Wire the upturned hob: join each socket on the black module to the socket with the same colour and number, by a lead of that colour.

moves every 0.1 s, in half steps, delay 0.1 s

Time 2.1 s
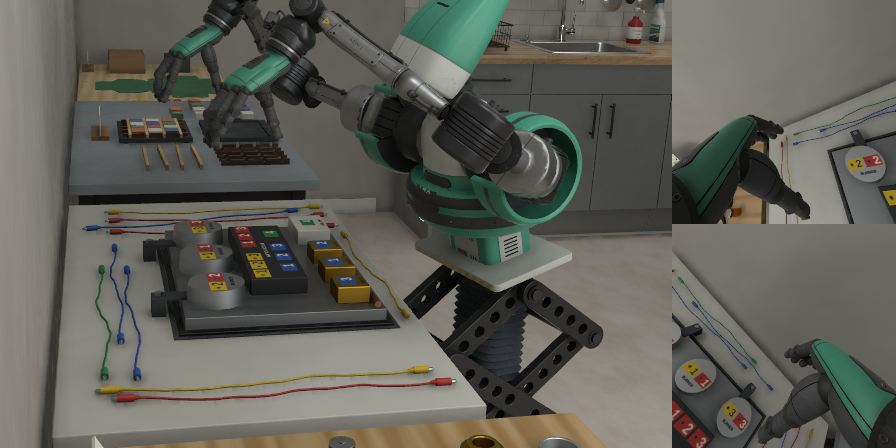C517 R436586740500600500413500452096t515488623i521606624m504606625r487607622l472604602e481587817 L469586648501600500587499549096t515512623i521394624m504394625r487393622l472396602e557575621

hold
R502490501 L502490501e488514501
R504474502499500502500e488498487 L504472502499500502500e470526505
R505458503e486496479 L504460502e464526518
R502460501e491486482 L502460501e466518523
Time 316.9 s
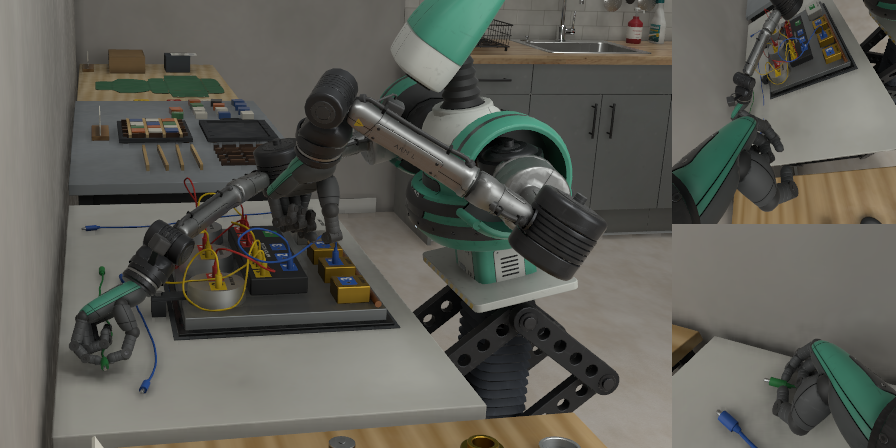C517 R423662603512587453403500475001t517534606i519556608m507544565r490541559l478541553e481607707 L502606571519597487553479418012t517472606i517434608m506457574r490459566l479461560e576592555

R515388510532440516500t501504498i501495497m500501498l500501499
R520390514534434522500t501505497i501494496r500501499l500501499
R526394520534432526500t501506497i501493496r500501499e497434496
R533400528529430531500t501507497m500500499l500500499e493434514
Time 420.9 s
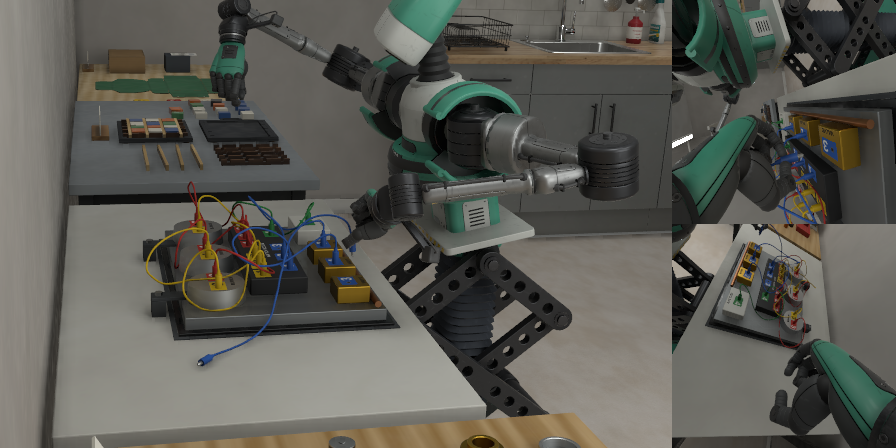C517 R451606826511598519489521403011t517528606i517566608m507543574r490540566l478539559e512589877 L514639676430562536456504410001t518465606i519444608m507455563r490457556l478458551e614591645

L501508503500500500500t501495498i501506497
Lt500497499i500503498
Lm500500501l501500501
L500498500r500500501
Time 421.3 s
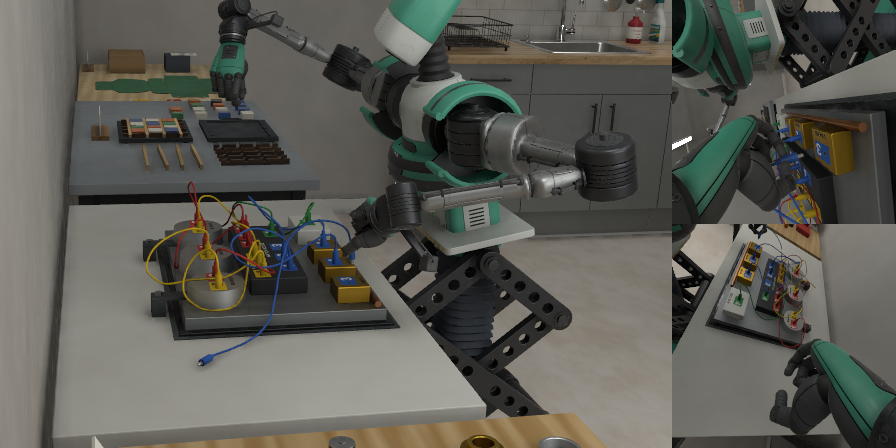C517 R452606826511598519489521403011t517528606i517566608m507543574r490540566l478539559e512589877 L514641677430562537456504410001t518466606i519444608m507455563r490457556l478458551e614591645

L496510498504500502500
L494530495510500507500e494522495
L495538493513498509500e497528496
L496532494510498507500e495524497
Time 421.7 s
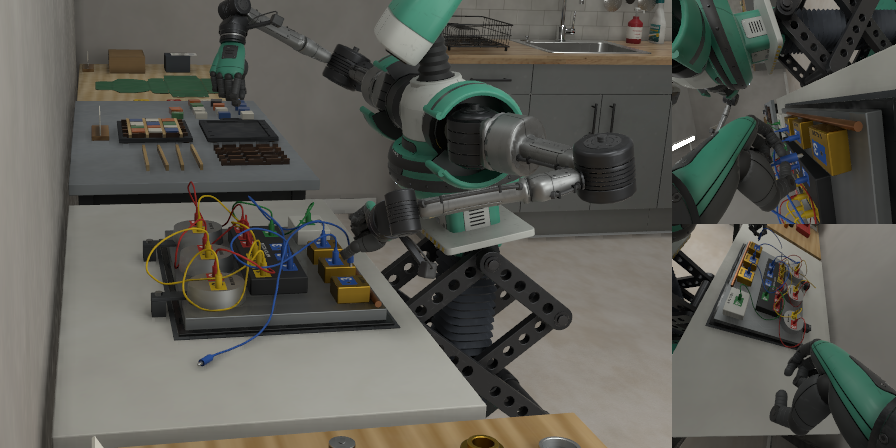C517 R452606827511598519489520403011t517528606i517566608m507543574r490540566l478539559e512588877 L513644676428558539456507410001t518466606i519444608m507455563r490457557l479458552e613595644

L499522497504500504500e496516498
L500516500e498512499
L500510500e496512500
L500508500e497512501
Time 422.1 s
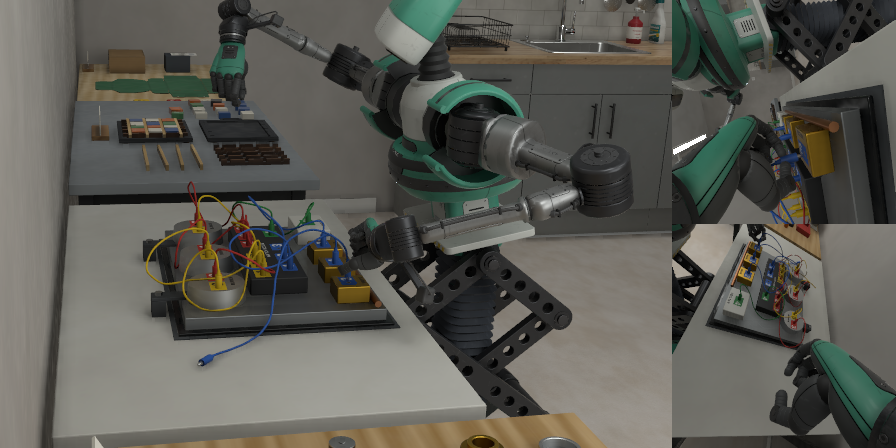C517 R452606826511598519489521403011t517528606i517566608m507543574r490540566l478539559e512588877 L512649676426554541456508410001t518466606i519444608m507455563r490457557l479458552e612597644

L500506500e502508501
Li501505498e502504501
Lt502495498r499500499
Lt501497499i501504499
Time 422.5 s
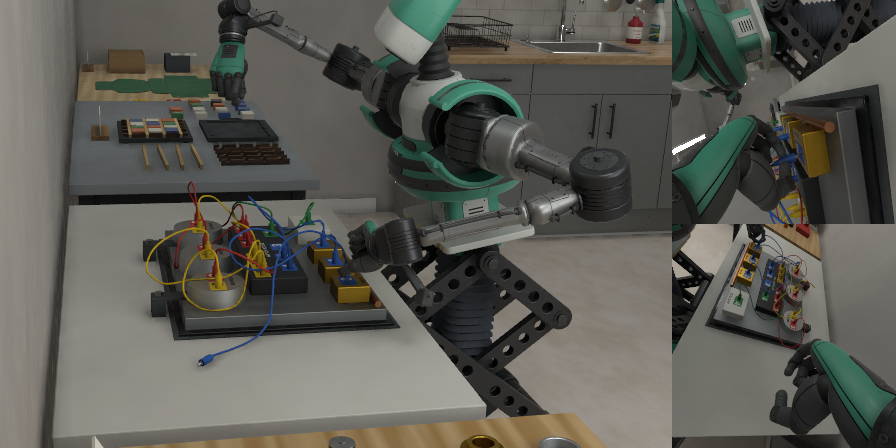C517 R452606826511598519489521403011t517528606i517566608m507543574r490540566l478539559e512588877 L512650676426554541456508410001t517466606i519444608m507455563r490457557l479458552e612599644

Lt502496498i501505498
L500496500t501497498i501504498
L500490500e503510504
L499488502i500503498e504512504
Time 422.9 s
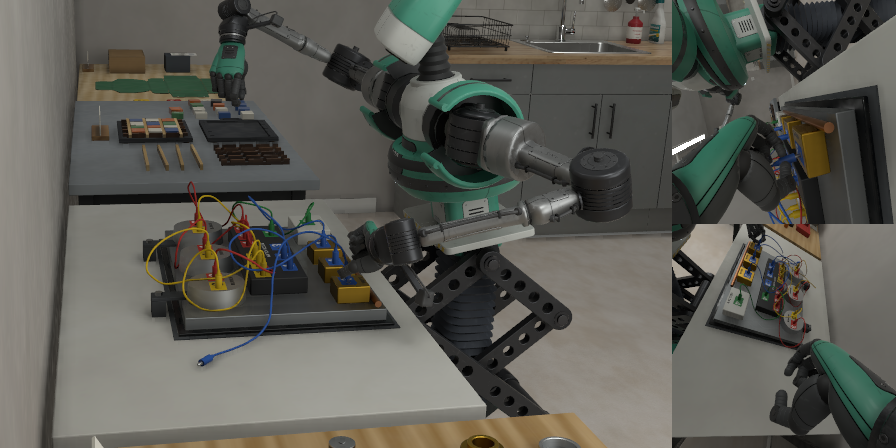C517 R452606826511598519489521403011t517528606i517566608m507543574r490540566l478539559e512588877 L512649676427554541456508410001t518466606i519444608m507455563r489457556l478458552e613599644

L496496503e497514501
L496504503
L499508502t500497499m500500501r500500501
L500510500
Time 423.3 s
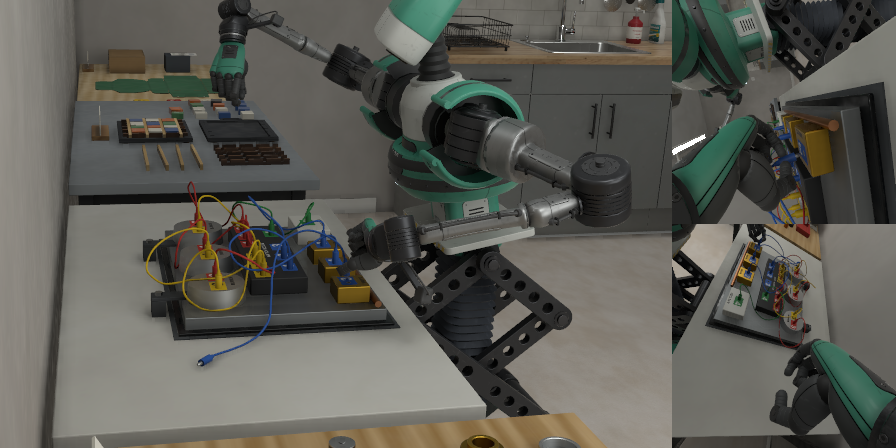C517 R452606826511598519489520403011t517528606i517566608m507543574r490540566l478539559e512588877 L512649676427554541456508410001t518466606i519444608m507455563r489457556l478458552e613601644

L500508500
L500506500i501504498
Lt501496498i501505497m500500499r500500499
Lt501495497i501506497
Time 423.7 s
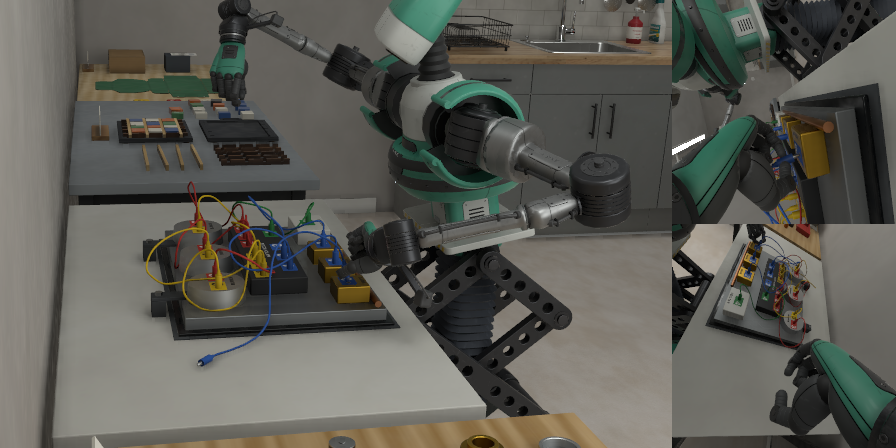C517 R452606827511598519489520403011t517528606i517566608m507543574r490540566l478539559e512588877 L512650676427554541456508410001t518466606i519444608m507455564r490457557l478458552e612601644

Lt501494497i501507497
Lt501493496i501508496l500500499
L501494498t501492496
L501486498i502508495m500500499
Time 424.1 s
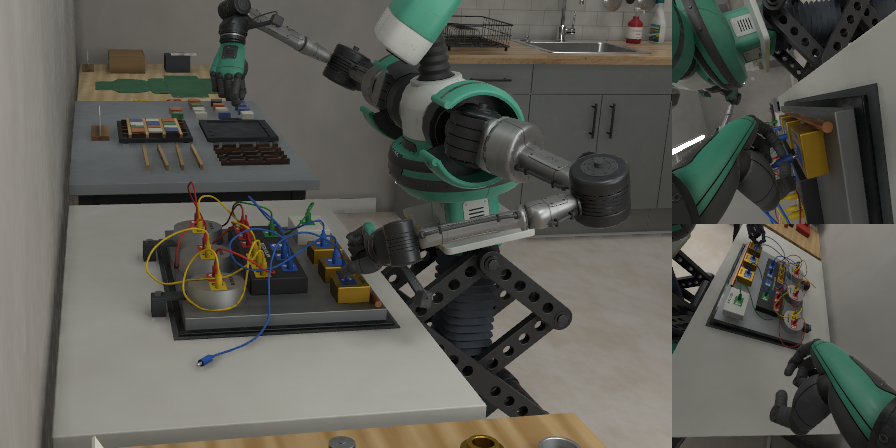C517 R452606827511598519489520403011t517528606i517566608m507543574r490540566l478539559e512588877 L512650676427554541456508410001t518466606i518444608m507455563r490457557l478458551e613601644

L500476500t501493497i501507496r500499499
L499466502t501496498i501505498
L500468500t501497498i501504498m500500501
L500476500r500501501l500500501
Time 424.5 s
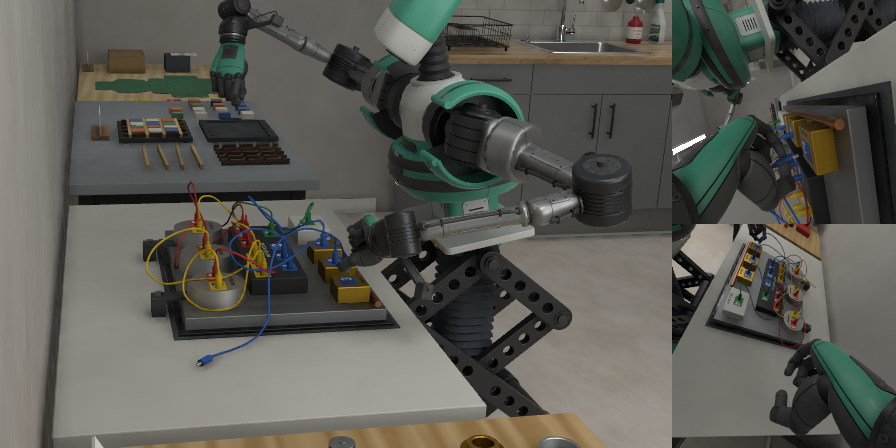C517 R452606826511598519489521403011t517528606i517566608m507543574r490540566l478539559e512588877 L512645676427554541456508410001t518466606i519444608m507455562r490457556l478458551e614601645

L500486500
Ll501500501
hold
hold
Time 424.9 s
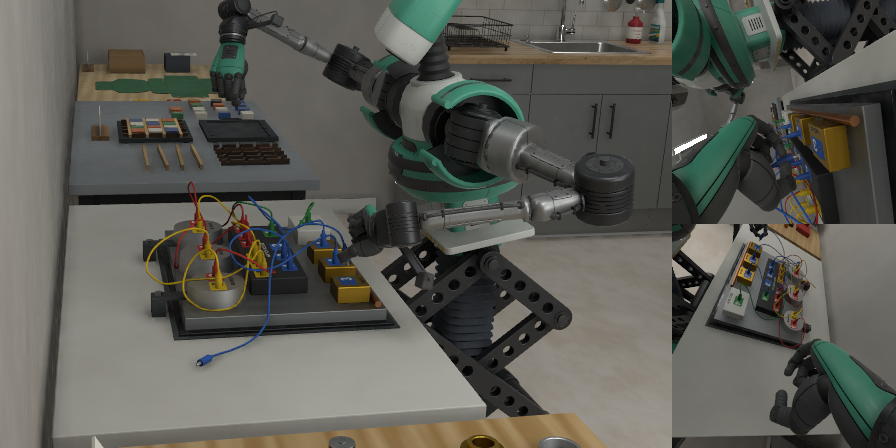C517 R452606826511598519489521403011t517528606i517566608m507543574r490540566l478539559e512588877 L512643676427554541456508410001t519466606i519444608m507455564r490458557l478459552e614601645

L505514498
L509526496
L509528496
L506524496
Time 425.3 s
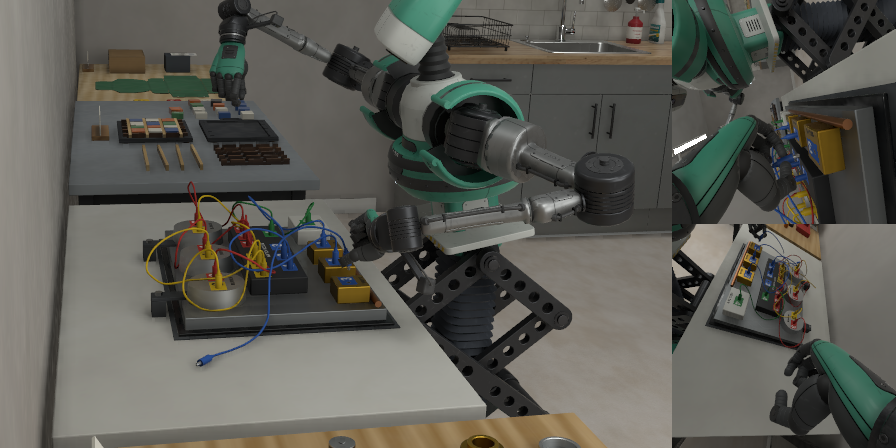C517 R452606826511598519489521403011t517528606i517566608m507543574r490540566l478539559e512588877 L513646675427554541456508410001t519466606i519444608m507455564r490458557l478458552e614601646

L504520497
L500516500
L500510500
L500508500
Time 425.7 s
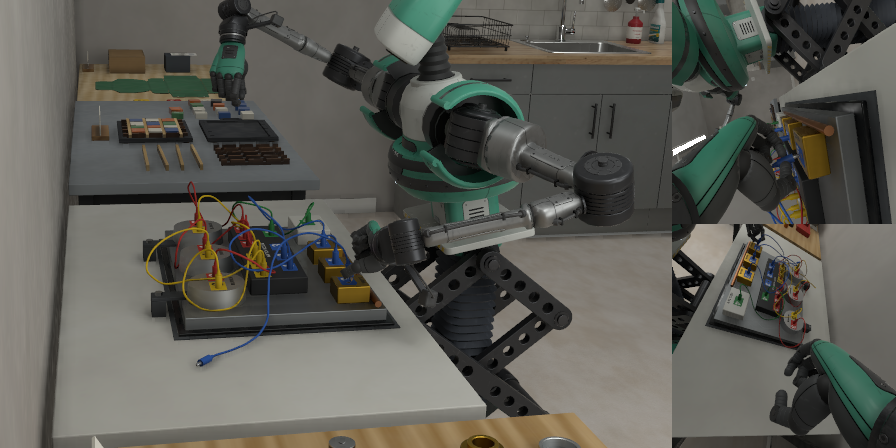C517 R452606826511598519489521403011t517528606i517566608m507543574r490540566l478539559e512588877 L513650675426554541456508410001t519466606i519444608m507455564r490458557l478458552e614601645

hold
Lm500500501
Lt500496498i500505497m499500500
Lt500495497i500506496r500499499
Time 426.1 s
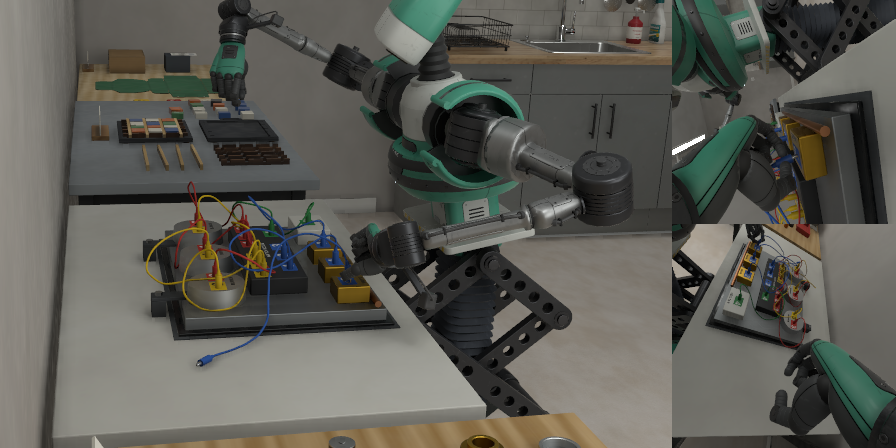C517 R452606827511598519489520403011t517528606i517566608m507543574r490540566l478539559e512588877 L514651675426554541456508410001t518466606i519444608m507455564r490458557l478458552e614601645

Lt500494497i501507496m500500499l500500499
L500498500t501497499i501504498
L500490500
L500480500m500500501l500500501
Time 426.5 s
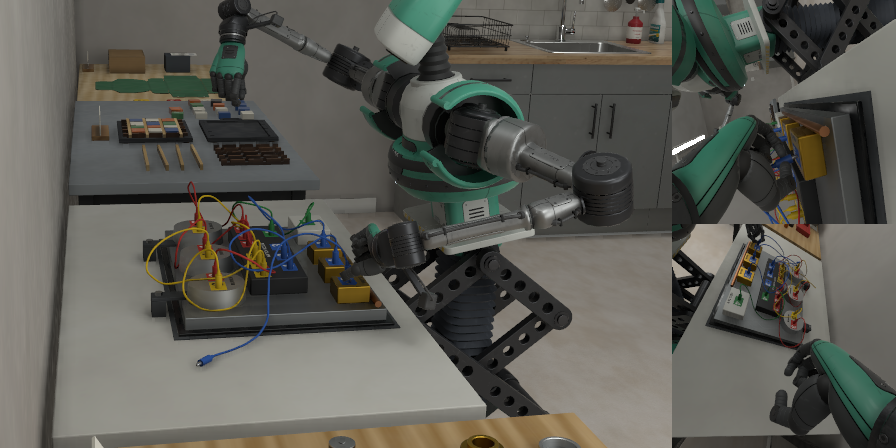C517 R452606826511598519489521403011t517528606i517566608m507543574r490540566l478539559e512588877 L514651675427554541456508410001t518466606i519444608m507455563r490457556l478458551e614601645

L500472500t500497498r500501501
L500466500e509516509
L502472501e511518510
L500480500e506518505
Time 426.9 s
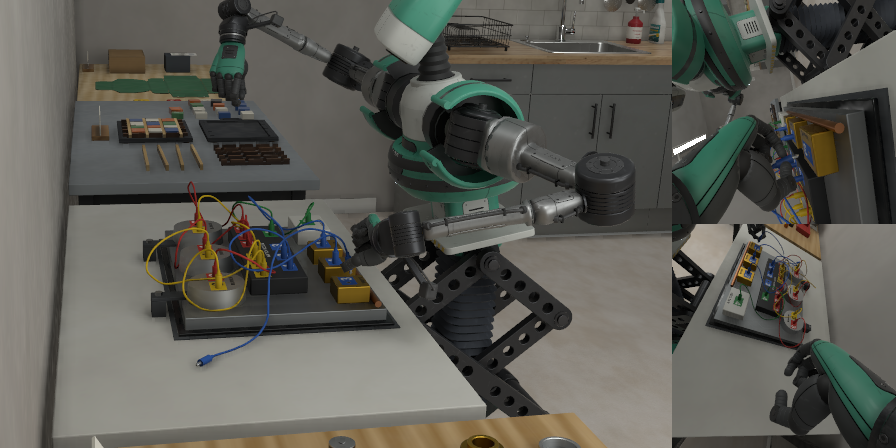C517 R452606827511598519489521403011t517528606i517566608m507543574r490540566l478539559e512589877 L514645675427554541456508410002t519466606i519444608m506455564r490458557l478458552e616603647

L500490500
hold
hold
hold
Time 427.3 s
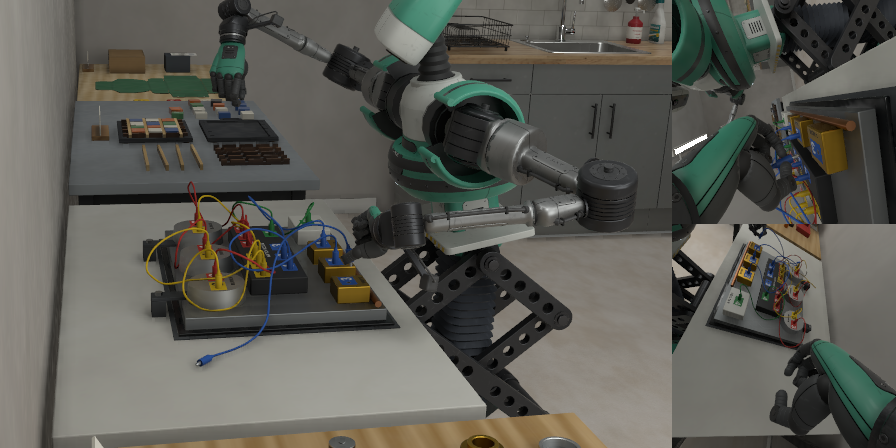C517 R452606826511598519489521403011t517528606i517566608m507543574r490540566l478539559e512588877 L514643675427554541456508410002t519466606i519444608m506455564r490458557l478458552e616604647

L499516502497500501500
L499530502494500504500
L499532502494500504500
L500526500496500503500
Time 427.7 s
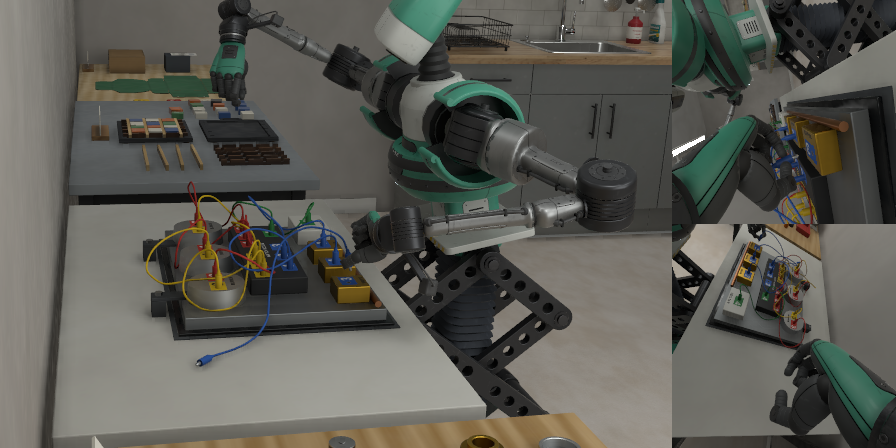C517 R452606826511598519489521403011t517528606i517566608m507543574r490540566l478539559e512588877 L513647675426554539456505410002t519466606i519444608m506455564r490458557l478458552e616604647

L500520500497500501500
L500514500
L500510500
L500508500
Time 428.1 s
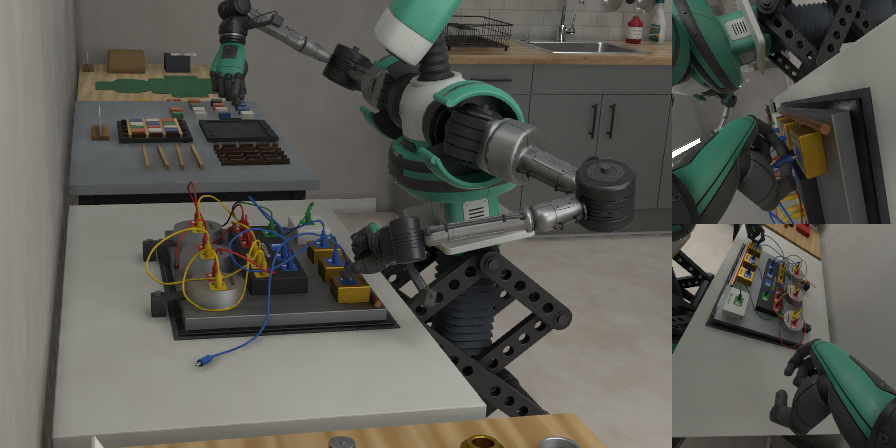C517 R452606826511598519489521403011t517528606i517566608m507543574r490540566l478539559e512588877 L513651675425554539456504410002t518466606i519444608m506455564r490458557l478458552e615604647

Lt500496498
Lt500495497i500505497r500499499
Li501506497m500500499l501500499
Li501505497
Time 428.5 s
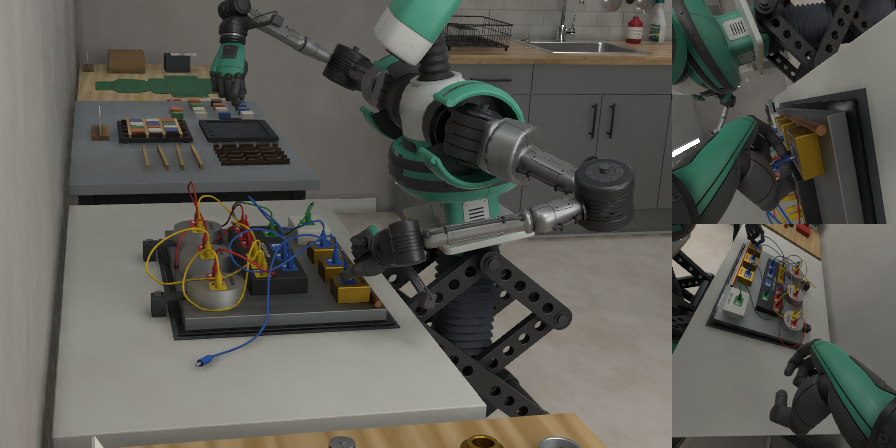C517 R452606827511598519489521403011t517528606i517566608m507543574r490540566l478539559e512588877 L513652675425554538456503410001t518466606i518444608m506455564r490457557l478458552e615603646

Lt501496498i501504498
L501500498t501497498
L504502497m500500501l500500501
Lt501496498i501505498
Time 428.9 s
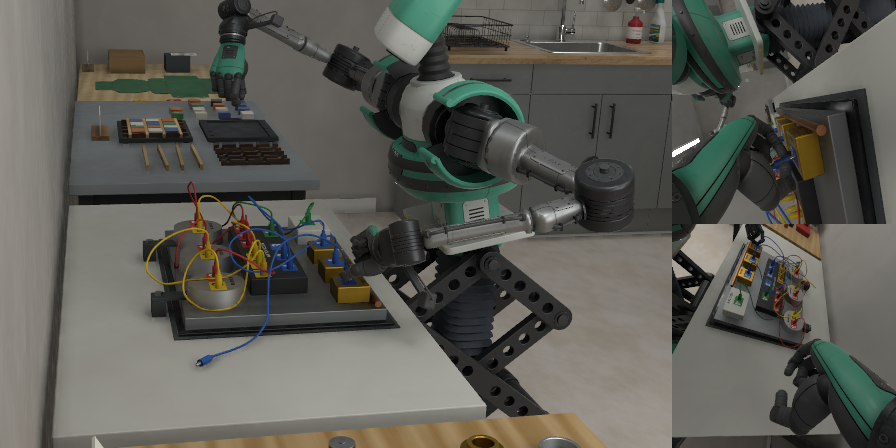C517 R452606827511598519489520403011t517528606i517566608m507543574r490540566l478539559e512588877 L513652675425554538456503410001t518466606i519444608m507455563r490457556l479459551e615603647

L504502500t501495497i501505497m500499500
L504502500t500494497i501506497m500500499
L503502499t501493496i501507496l500500499
L503502499t501492496i501508495
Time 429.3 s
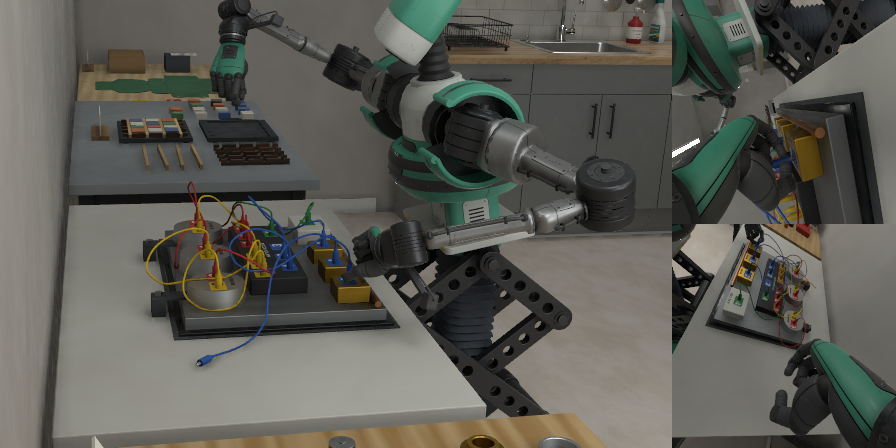C517 R452606827511598519489521403011t517528606i517566608m507543574r490540566l478539559e512588877 L514652675425554538456503410002t518466606i519444608m506455563r490457556l478459552e616603647

L503502499
Lt500495497i501506497
L500502500i501505497r500500499
Li501506497
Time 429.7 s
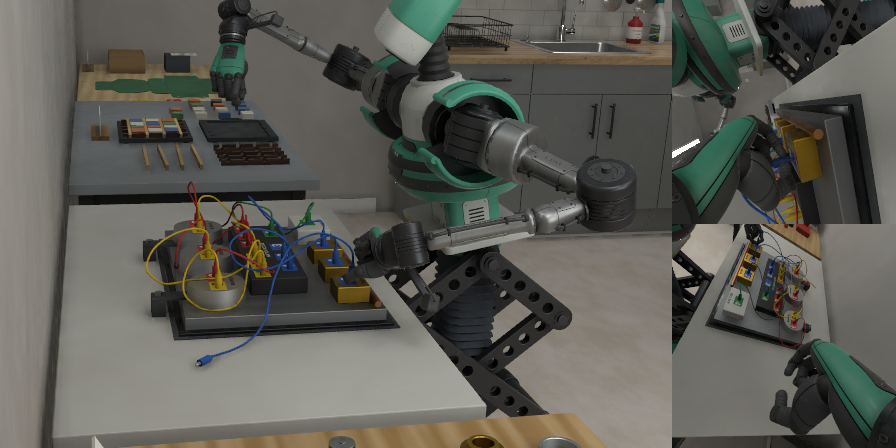C517 R452606826511598519489521403011t517528606i517566608m507543574r490540566l478539559e512588877 L515652675425554538456503410001t518466606i518444608m507455563r490457556l478459551e616603647

Lt501496498i501505497
Lt501495497i501506496
Lt501496498i501505497
Lt501494497i501507496
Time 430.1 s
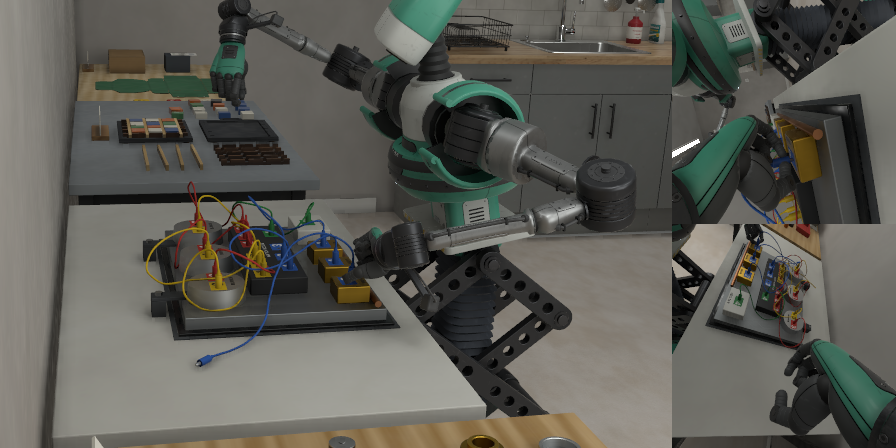C517 R452606826511598519489521403011t517528606i517566608m507543574r490540566l478539559e512588877 L515653675425554538456503410001t518466606i518444608m507455563r490457556l478459551e616603647

L499498502
L499496502t501495498i501506497
Lt500498499i500502499
L502498501502500501500t500501500i500499500
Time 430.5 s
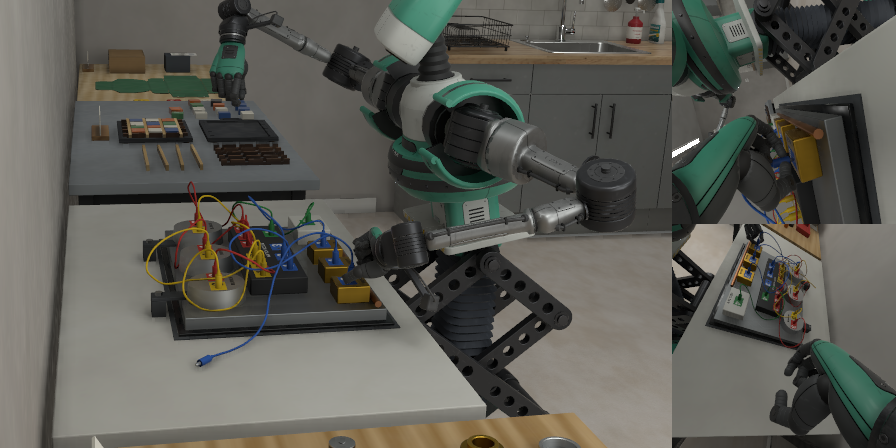C517 R452606826511598519489521403011t517528606i517566608m507543574r490540566l478539559e512588877 L514652675425554538456503410001t518466606i518444608m507455563r490457556l478459551e616603647

Lt500502500i500498500
Lt500503500i500497500
Lt500503500i500496500m500500501r500500501
Lt500501500i500496500m500501505r500501502l500501501
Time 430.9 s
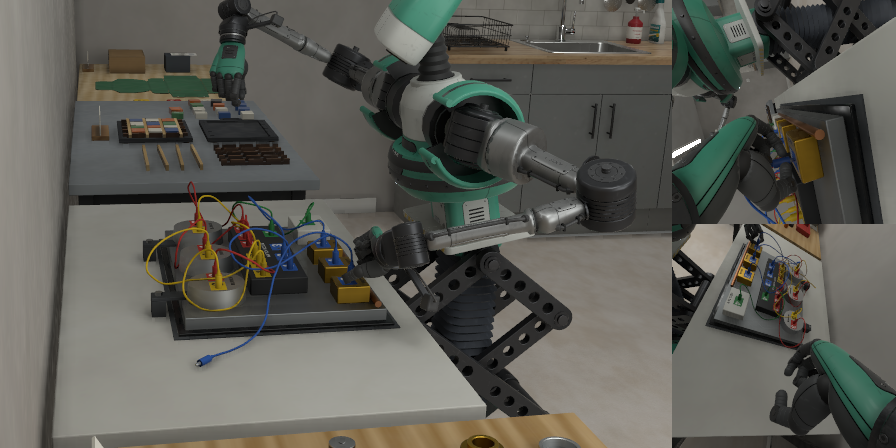C517 R452606826511598519489521403011t517528606i517566608m507543574r490540566l478539559e512588877 L515652675425554539456504410005t518468606i518441608m507455563r490457556l478459551e616604647

Lt500499500m500500506r500502506l501502505
Lm500500506r500501504l501501504
L500496500499500497500m500500506r500503504l501501506
L498494499m500501505r500502504
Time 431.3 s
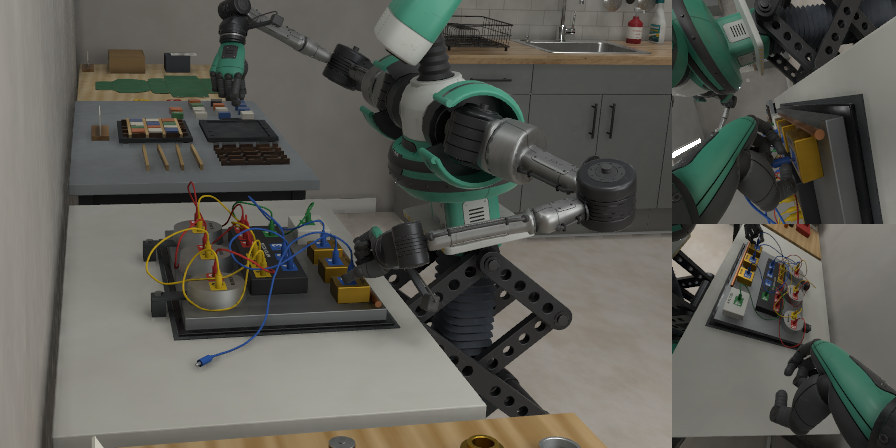C517 R452606826511598519489521403011t517528606i517566608m507543574r490540566l478539559e512588877 L515652675425554539456504410006t518468606i518438608m507456569r490459561l479460555e616603647

L495492502498500495500l500501504
L492490503499500493500l500500502
L493492501499502493500m500500501r500500502
L496496500r500499501
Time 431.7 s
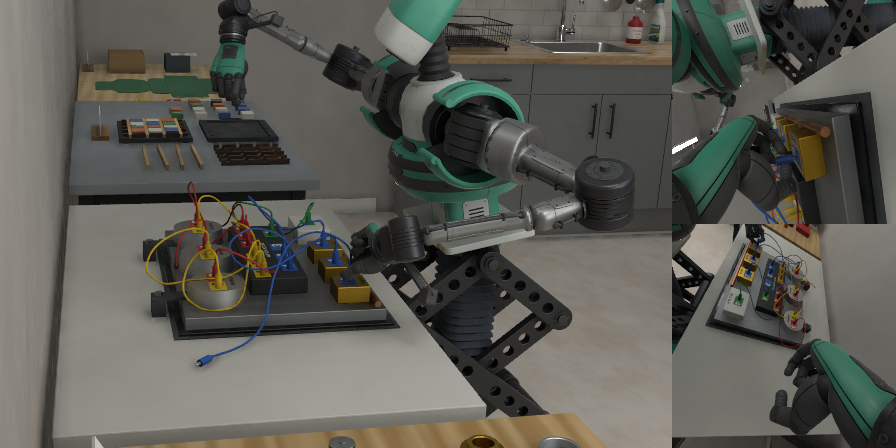C517 R452606826511598519489521403011t517528606i517566608m507543574r490540566l478539559e512588877 L513650675428558539456505410005t518468606i518438608m507457574r490461564l478461559e614603645

L497500501501500498500r500499501
Lr500499501
hold
Lt500498500i500504499
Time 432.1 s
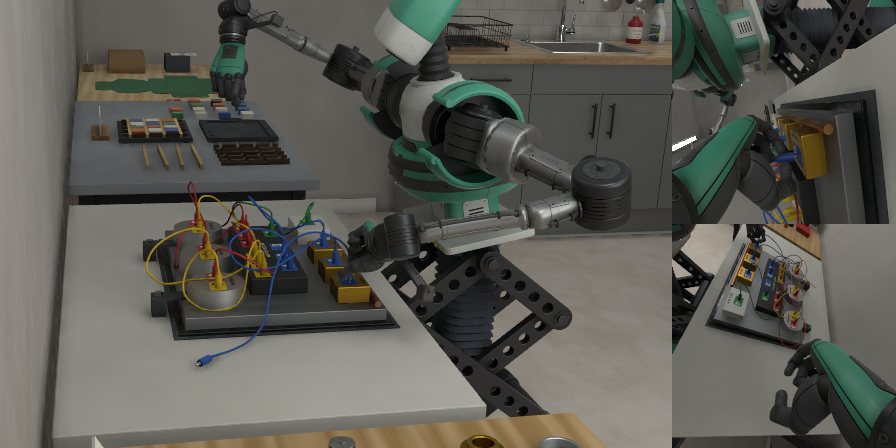C517 R452606826511598519489521403011t517528606i517566608m507543574r490540566l478539559e512588877 L513650676429558539456506410006t518468606i518438609m507457574r490460566l479461559e613602645

Lt499495500i500506499
hold
Lt500497500
Lt501500498i501502498
